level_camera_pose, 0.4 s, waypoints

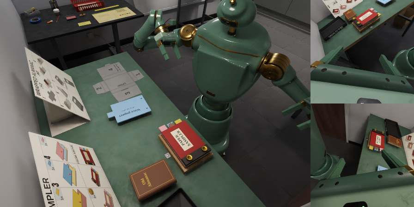R 87 514 785, 41 61 -68, -58 -40 -71, 110. L 535 570 441, -79 60 -13, 17 41 90, 110. Base. Camera 773, 0 74 68, 100 0 0
R522629446541561432442460429110 L634643360421560487517541590110 B500500500

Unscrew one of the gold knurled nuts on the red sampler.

L634642360 B552483537
